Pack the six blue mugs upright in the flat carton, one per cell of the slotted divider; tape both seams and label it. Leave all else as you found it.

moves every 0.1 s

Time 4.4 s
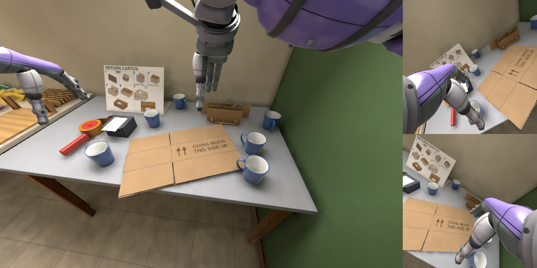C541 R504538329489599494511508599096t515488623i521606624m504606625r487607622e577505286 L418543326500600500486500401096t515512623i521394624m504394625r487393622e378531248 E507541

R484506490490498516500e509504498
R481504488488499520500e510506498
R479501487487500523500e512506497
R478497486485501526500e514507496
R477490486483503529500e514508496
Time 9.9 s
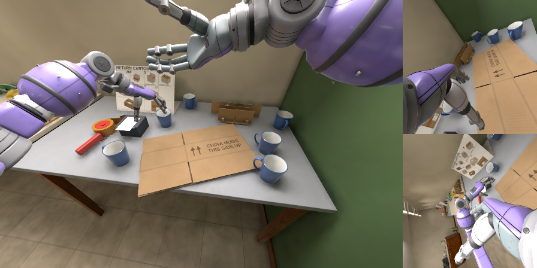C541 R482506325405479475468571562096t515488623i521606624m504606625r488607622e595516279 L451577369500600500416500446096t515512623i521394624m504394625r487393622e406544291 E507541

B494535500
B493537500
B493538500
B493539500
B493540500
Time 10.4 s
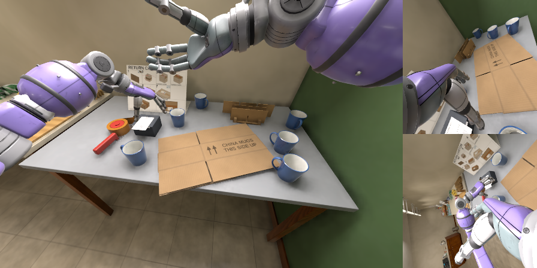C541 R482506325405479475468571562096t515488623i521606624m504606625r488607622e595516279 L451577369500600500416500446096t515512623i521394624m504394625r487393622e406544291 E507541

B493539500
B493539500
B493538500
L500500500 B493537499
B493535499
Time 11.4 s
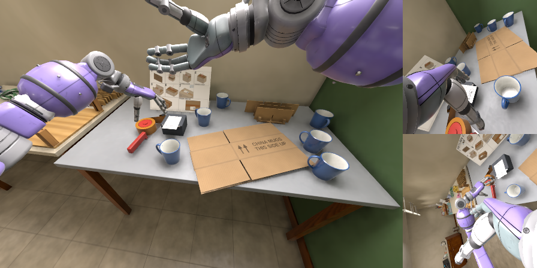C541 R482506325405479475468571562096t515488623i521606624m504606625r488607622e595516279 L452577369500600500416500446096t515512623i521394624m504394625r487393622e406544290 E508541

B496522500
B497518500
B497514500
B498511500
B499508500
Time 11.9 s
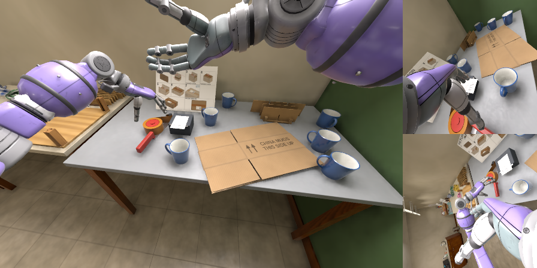C541 R482506325405479475468571562096t515488623i521606624m504606625r488607622e595516279 L452577369500600500416500446096t515512623i521394624m504394625r487393622e406544291 E507541

B499504500
hold
hold
hold
hold
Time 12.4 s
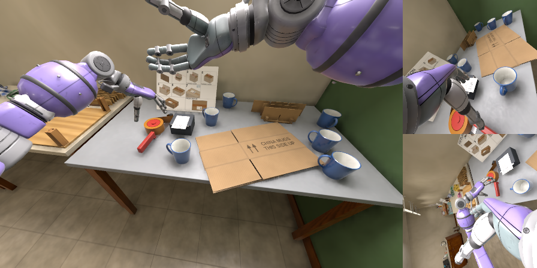C541 R482506325405479475468571562096t515488623i521606624m504606625r488607622e595516279 L451577369500600500416500446096t515512623i521394624m504394625r487393622e406544291 E507541

hold
R500500500499500500500
R502498502496502502500
R505496506491504505500
R509495511485507509500
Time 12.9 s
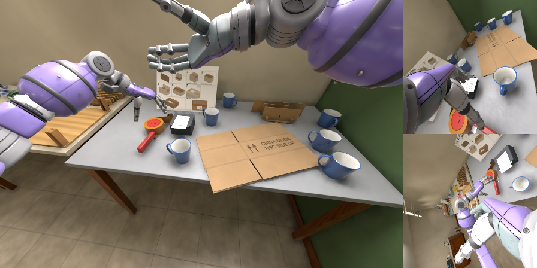C541 R482505326405476478468573560096t515488623i521606624m504606625r488607622e596516279 L451577369500600500416500446096t515512623i521394624m504394625r487393622e406544291 E507541

R513494516479509513500
R518494521473511516500
R524494527467514520500
R530497530463515524500
R538501535458517528500
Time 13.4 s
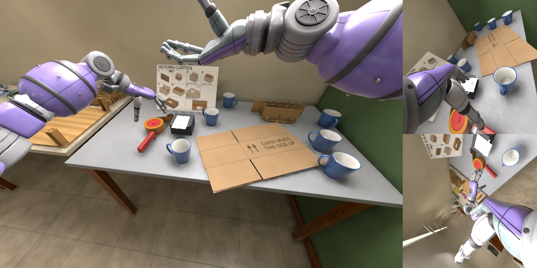C541 R495501340420445523449583524096t515488623i521606624m504606625r488607622e601520275 L452577369500600500416500446096t515512623i521394624m504394625r487393622e406544291 E507541

R545507537455518531500
R552514539452519535500
R558523538450520539500
R563531535450521542500
R567540529451523545500
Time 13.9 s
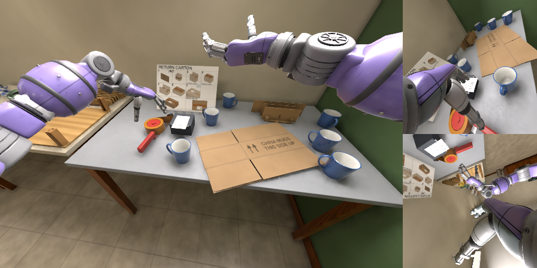C541 R526511363478462590407536492096t515488623i521606624m504606625r488607622e609524267 L451577369500600500416500446096t515512623i521394624m504394625r487393622e406544291 E507541

R566546521454524545500e516507481
R567553514455526548500e514505482
R565555506459527549500e513506482
R559556497464528547500e512506482
R554555490468529544500e511505482
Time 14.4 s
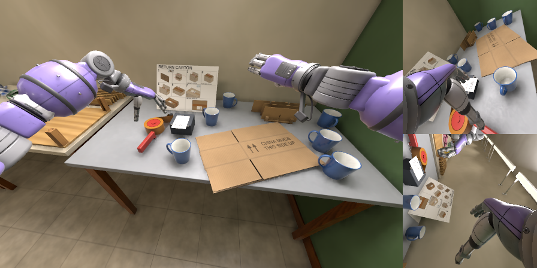C541 R559538369521534592413465533096t515488623i521606624m504606625r488607622e617528257 L451577369500600500416500446096t515512623i521394624m504394625r487393622e406544290 E507541

R549554485471530541500e510505483
R542548482475529537500e509504484
R535542480479527532500e508504485
R530536479483525527500e505503489
R525531480486522522500e505503489
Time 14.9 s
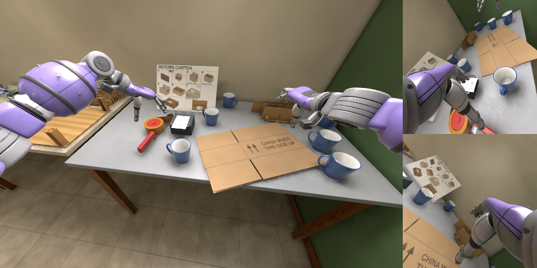C541 R584569357514587548484454588096t515488623i521606624m504606625r488607622e621531249 L451577369500600500416500446096t515512623i521394624m504394625r487393622e406544291 E507541

R519524483489518517500e503502493
R513518487491514512500
R507509493495508507500
R503504497
R501501499500501500500
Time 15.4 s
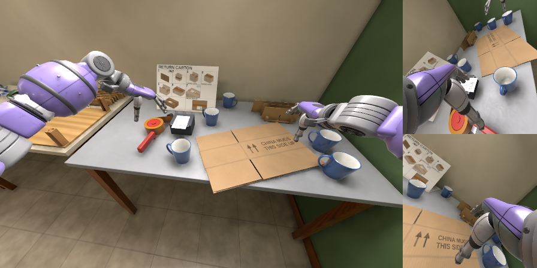C541 R590577351504594534512466593096t515488623i521606624m504606625r488607622e623531246 L452577369500600500416500446096t515512623i521394624m504394625r487393622e406544291 E507541

hold
R500500500500500500500
hold
Rm500497500
Ri498500500m500480498r500487501
Ri496500500m500453483r500460494
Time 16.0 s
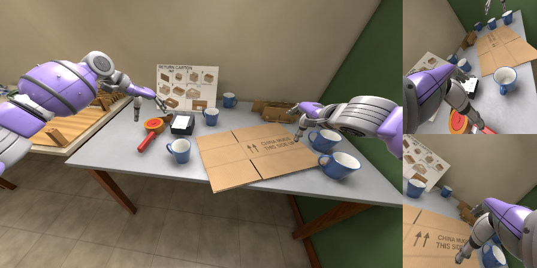C541 R590577351505594534513466593096t515488623i521606624m504600625r488604622e623532246 L451577369500600500416500446096t515512623i521394624m504394625r487393622e406544291 E507541

Ri495500500m502445459r502439468
Rm502461454r503450451
Ri498500500m502485468r503477453
hold
Rr500500491
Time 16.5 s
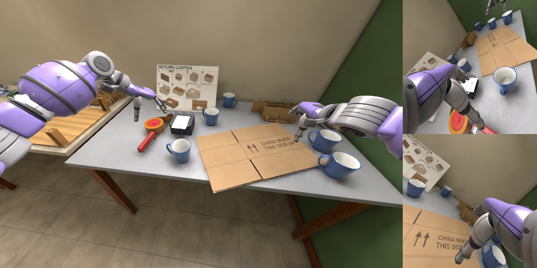C541 R590577351505594534513466593072t515488623i516605624m506543575r490540568e623531246 L451577369500600500416500446096t515512623i521394624m504394625r487393622e406544291 E507541

Rm500500499
R514499495497503501500
R535499489492507502500
R548498485490510502500
R551497484489511502500
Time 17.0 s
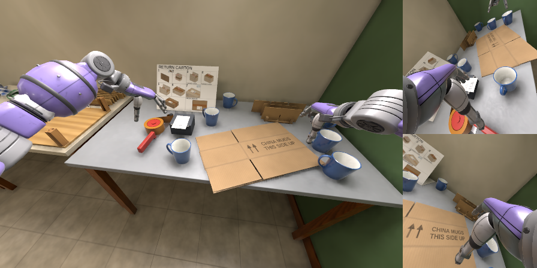C541 R602577346505597525521474594072t515488623i515606624m506543575r490540566e624530242 L451577369500600500416500446096t515512623i521394624m504394625r487393622e406544291 E507541

R550497484489510502500e504493487
R550497485490510503500e503493490
R550498485492509503500e503496490
R550498484492508503500
R552498483492508502500
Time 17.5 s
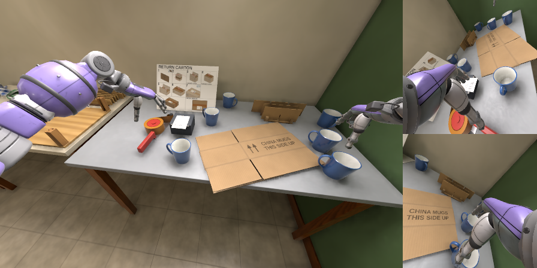C541 R629575337502600507539492592072t515488623i515606624m506543575r490540566e626528236 L452577369500600500416500446096t515512623i521394624m504394625r487393622e406544291 E507541

R550498484493508502500
R534499489495505502500
R514499496
hold
hold
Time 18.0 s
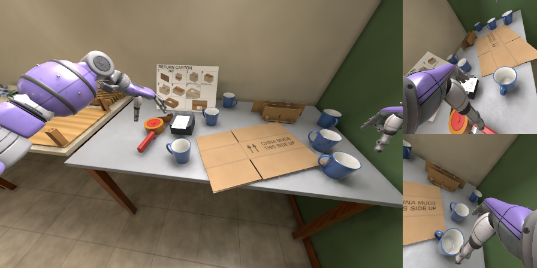C541 R643575332500600500545500589072t515488623i515606624m506543575r490540566e626528235 L451577369500600500416500446096t515512623i521394624m504394625r487393622e406544290 E507541

R500520500500501499500
R501540501500502500500
R502548501500502500500
R501543501e499507506
R500535500500501500500
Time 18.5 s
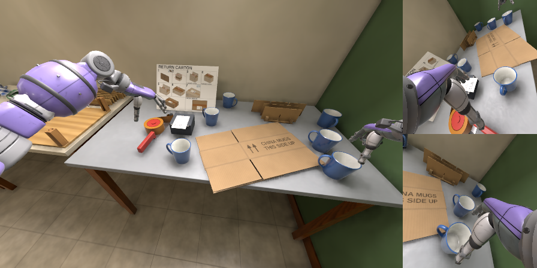C541 R644593332500600499547501588072t515488623i515606624m506543575r490540566e626532237 L451577369500600500416500446096t515512623i521394624m504394625r487393622e406544290 E507541

R500526500
R500525500
R500522500
R500514500
hold
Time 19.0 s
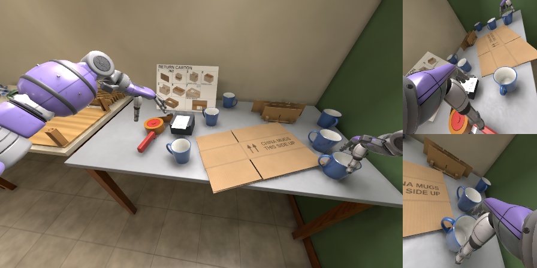C541 R644605332500600499548501588072t515488623i515606624m506543575r490540566e625535239 L451577369500600500416500446096t515512623i521394624m504394625r487393622e406544290 E507541

hold
hold
Rt500505501i500495501
Rt500511502i500489502
Rt500511501i500488501
Rt500511500i500494500
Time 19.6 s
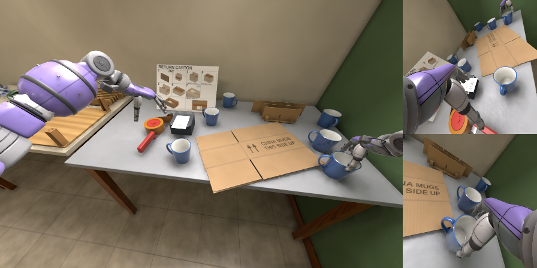C541 R644605332500600499548501588058t515497625i515595625m506543575r490540566e625535239 L451577369500600500416500446096t515512623i521394624m504394625r487393622e406544291 E507541

Rt500499500i499500500
R500500500t500513502i500486502m500500498r500500498
Rt501527501i502469500m500500497r500500497
Rt502540498i503460497m500500497r500500497
Rm500500497r500500497
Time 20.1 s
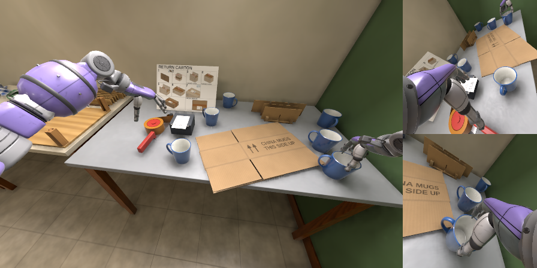C541 R644605332500600500548500588055t515499625i516593626m506544572r490540564e625535239 L451577369500600500416500446096t515512623i521394624m504394625r487393622e406544291 E507541

Rt501540497i502461496m500500497r500500497
Rm500500497r500500497
Rm500500497r500500497
hold
Rt502539497m500500497r500501497
hold
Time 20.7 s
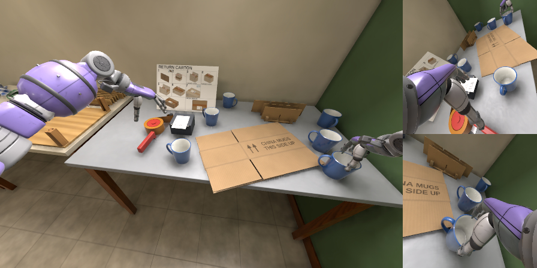C541 R644605332500600500548500588054t515499625i515593626m506544567r490540558e625535239 L451577369500600500416500446096t515512623i521394624m504394625r487393622e406544291 E507541

Rm500500497
Rm500501498r500501499
R500494500
R500482500
R507477496501498500500m500501499r500501499
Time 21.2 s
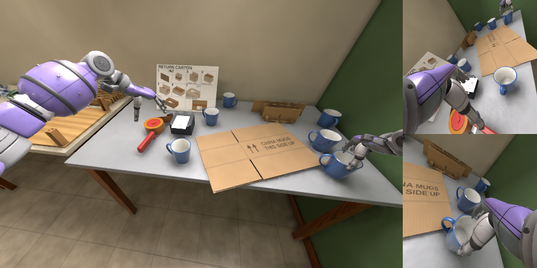C541 R644602332500600499548501588054t515499625i515593626m506545564r490542556e625534238 L451577369500600500416500446096t515512623i521394624m504394625r487393622e406544290 E507541

R520483489500494500500
R533492482500490500500
R541496479500488500500
R543498476500487500500
R542498477500487500500
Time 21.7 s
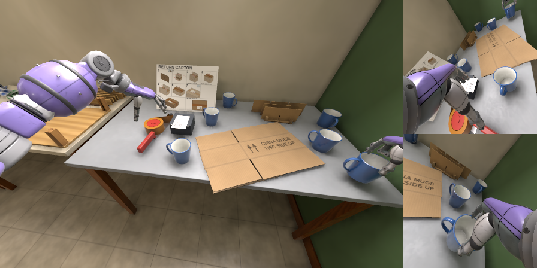C541 R661597323500600499532501595055t515499625i515593626m506545563r490543556e627535232 L451577369500600500416500446096t515512623i521394624m504394625r487393622e406544291 E507541

R536503481500489500500
R525510487500492500500
R512515494
R504517497500499499500
R500513499
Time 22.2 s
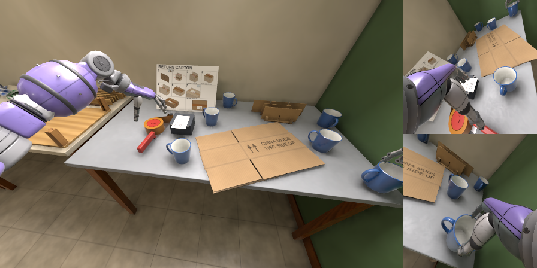C541 R672603316500600500521500598055t515499625i515593626m506545563r490543556e626539236 L451577369500600500416500446096t515512623i521394624m504394625r487393622e406544290 E507541

R500506500
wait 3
Rt500520501i501480501
Rt501500500i500499500
Rt500499500i500501500
Rt500499500i500501500
R500500500t500499500i500501500
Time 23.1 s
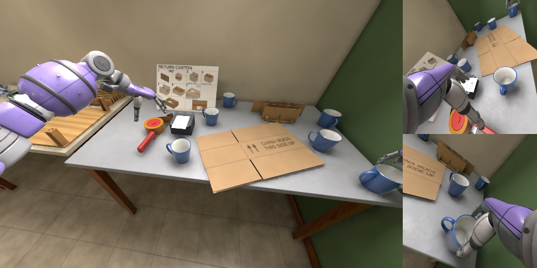C541 R672605317500600500521500598060t515496625i515596625m506545563r490543556e626539236 L451577369500600500416500446096t515512623i521394624m504394625r487393622e406544291 E507541

Rt500498500i500502500
Rt500492498i500509498m500499504r500499504
Ri500509498m500498507r500498506
Rm500498507r500498508
Rm500500506
Rt500499500m500500505r500500504
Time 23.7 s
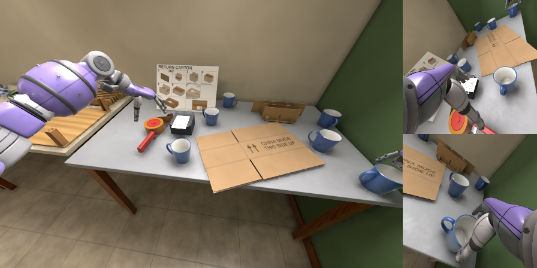C541 R672605317500600500521500598071t515489623i515606623m506543571r490540564e626539236 L451577369500600500416500446096t515512623i521394624m504394625r487393622e406544291 E507541

Rr500500502
hold
hold
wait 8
R500489500e501492498
R500468500
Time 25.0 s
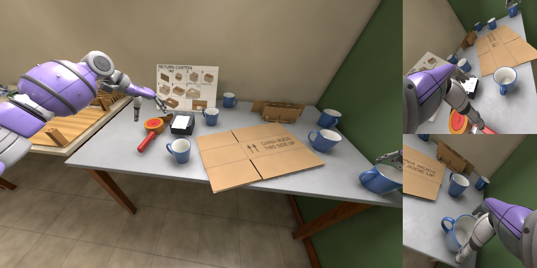C541 R672603317500600500521500598072t515488623i515606623m506543574r490540566e626538236 L451577369500600500416500446096t515512623i521394624m504394625r487393622e406544290 E507541

R500453500
R500449500
R500451500
R500450501
R500460500
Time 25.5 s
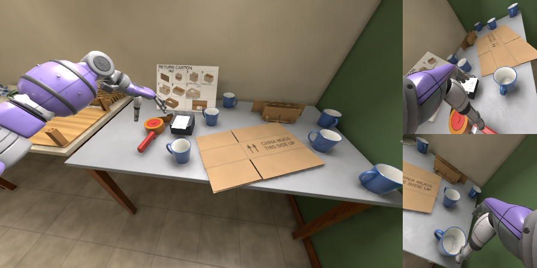C541 R672577317500600500521500598072t515488623i515606623m506543574r490540566e627530233 L451577369500600500416500446096t515512623i521394624m504394625r487393622e406544291 E507541

R499481500
hold
hold
hold
R500500500
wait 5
Li499500500m500508500r500502501
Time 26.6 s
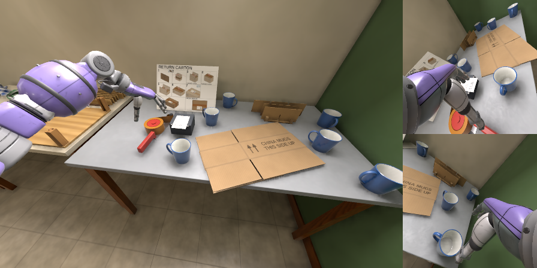C541 R672572317500600500521500598072t515488623i515606623m506543574r490540566e627529233 L451577369500600500416500446096t515512623i521394624m504394625r487393622e406544291 E507541

Li497500500m500530494r500525500
Li495500500m501553474r501555484
Li495500500m502551453r502559458
Lm502529458r502537446
Lm501509476r501511465
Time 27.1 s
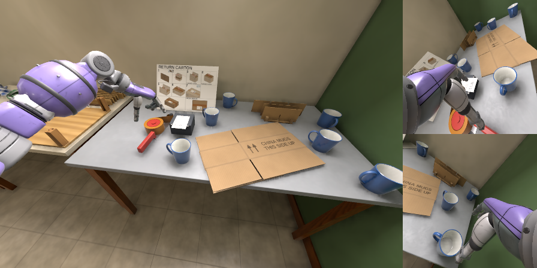C541 R672572317500600500521500598072t515488623i515606623m506543574r490540566e627529233 L451577369500600500416500446072t515512623i515395624m506455582r489459582e406544291 E507541

Lm500501492r501501485
Lm500500498r501500495
hold
Lr500500499
hold
L502500499500498500500
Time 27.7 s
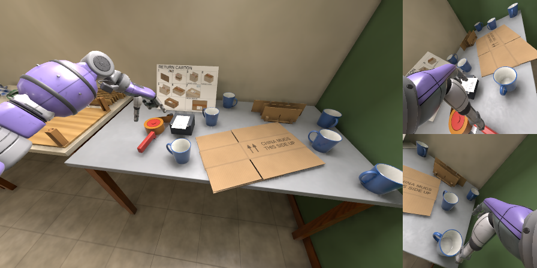C541 R672572317500600500521500598072t515488623i515606623m506543574r490540566e627529233 L451577369500600500416500446072t515512623i515395624m506456575r490460566e406544291 E507541

L510499495500492500500
L517499490500486500500
L520499488500483500500
L520499488500483500500
L520499489500483500500
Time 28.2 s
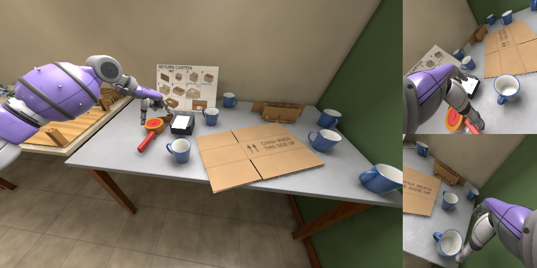C541 R672572317500600500521500598072t515488623i515606623m506543574r490540566e627529233 L459576364500600500430500428072t515512623i515395624m506456575r490460566e403544288 E507541

L521499489500483500500
L522498488500484500500
L523498487500484499500
L525498486500483499500
L527499485500483500500e512499510
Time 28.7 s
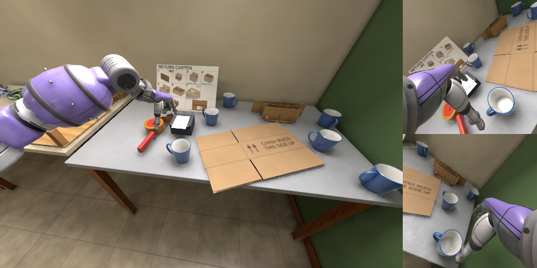C541 R672572317500600500521500598072t515488623i515606623m506543574r490540566e627529233 L471576357500600500456500410072t515512623i515395624m506456575r490460566e404545289 E507541

L528498485500483500500e514496512
L524498487500486500500e515498512
L514499492499492500500
L504500498
hold
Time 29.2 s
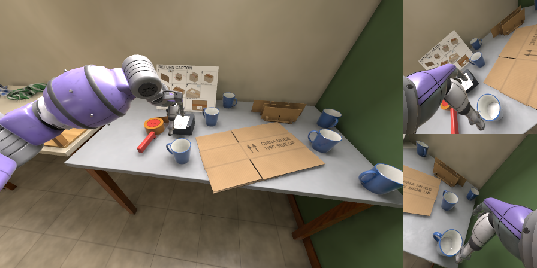C541 R672573317500600500521500598072t515488623i515606623m506543574r490540566e626529233 L481575352500600500475500403072t515512623i515395624m506456575r490460566e410544293 E507541

L500500500500500500500
hold
hold
hold
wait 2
L501520500500499500500
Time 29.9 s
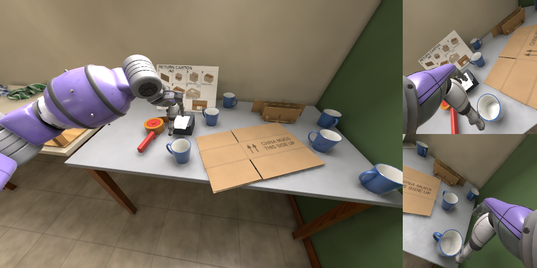C541 R672572317500600500521500598072t515488623i515606623m506543574r490540566e627529233 L481575352500600500475500403072t515512623i515395624m506456575r490460566e410544293 E507541

L501540500
L501548499500499500500
L500543499500498500500
L500536499
L500528500
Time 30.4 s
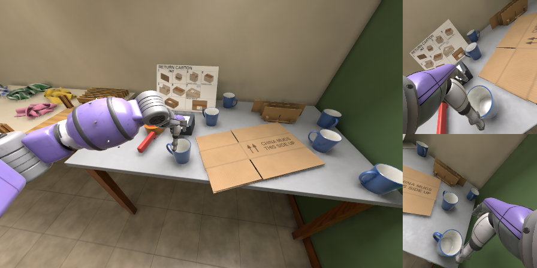C541 R672572317500600500521500598072t515488623i515606623m506543574r490540566e627529233 L481596352500600500477499403072t515512623i515395624m506456575r490460566e410554291 E507541

L500525500e500508497
L500522500e500506497
L500514500
hold
hold
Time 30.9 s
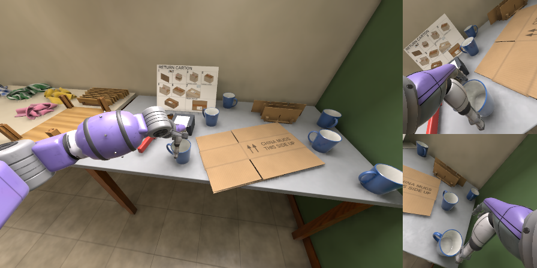C541 R672573317500600500521500598072t515488623i515606623m506543574r490540566e627529233 L481606352500600500477500403072t515512623i515395624m506456575r490460566e410557290 E507541

hold
Lt500499500i500504501
Lt500494502i500512502
Lt500489501i500515501
Lt500485501i500507501
Lt500496501i500503501m500500499r500500499
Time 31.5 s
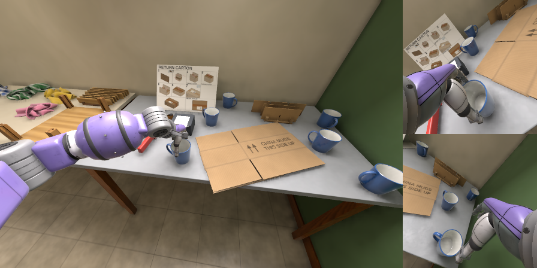C541 R672573317500600500521500598072t515488623i515606623m506543574r490540566e627529233 L481606352500600500477500403057t515502624i515404625m506456575r490460566e410557290 E507541

Lt500485503i501517502m500500497r500500497
Lt500472502i502534499
Lt501462500i503539497m500500497r500500497
Lm500500497r500500497
Lt501462499i502538496m500500497r500500497
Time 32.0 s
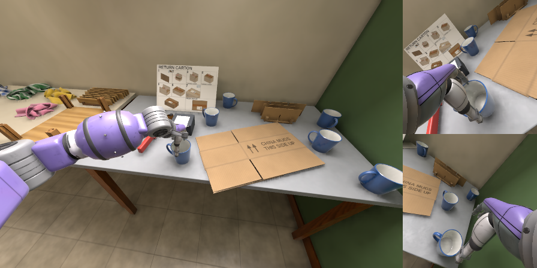C541 R672573317500600500521500598072t515488623i515606623m506543574r490540566e627529233 L481605352500600500477500403055t515502625i516408626m506456570r490459562e410557290 E507541

Lt502462499m500500497r500500497
Lm500500497r500500497
hold
Lm500500497r500499497
hold
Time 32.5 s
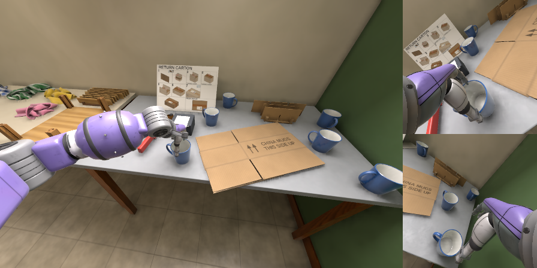C541 R672573317500600500521500598072t515488623i515606623m506543574r490540566e627529233 L481605352500600500477500403055t515502625i515408626m506456566r490459558e410557290 E507541

Lm500500497
Lm500499498r500499499
hold
L500499500
L500490500
L499479500
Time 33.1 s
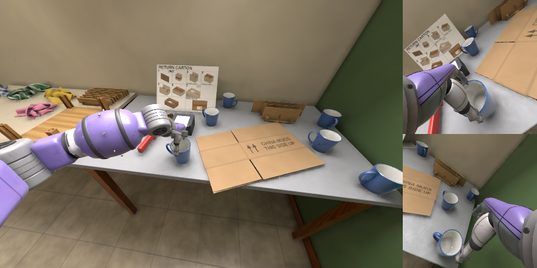C541 R672573317500600500521500598072t515488623i515606623m506543574r490540566e627529233 L481603352500600500477500403056t515502625i515408626m506455563r490458556e410557290 E507541

L492478500501495500500
L484486498500489500500
L477494498500485500500
L474498498500484500500
L473499498500483500500
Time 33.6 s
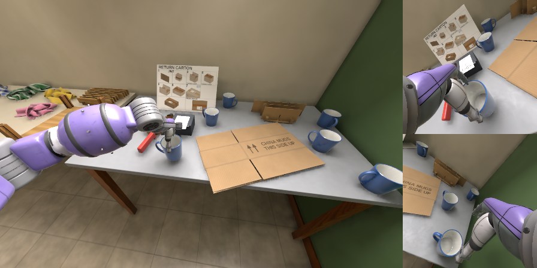C541 R672573317500600500521500598072t515488623i515606623m506543574r490540566e627529233 L472598351500600500497500400056t516502625i515408626m506455563r490458556e406554288 E507541

L474499498500483500500
L473499498500482500500e491496494
L474500498500483501500e492496495
L480506498500487501500e496500496
L488512499500492500500e498503496
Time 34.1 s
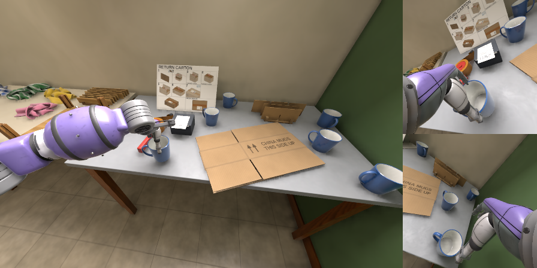C541 R672572317500600500521500598072t515488623i515606623m506543574r490540566e627529233 L459599350500600500528500404056t516502625i514408626m506455563r490458556e402553284 E507541

L494516500500496500500t500462499r500499500
L498517500
L500511500
hold
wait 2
L500501500t500473501i502528499
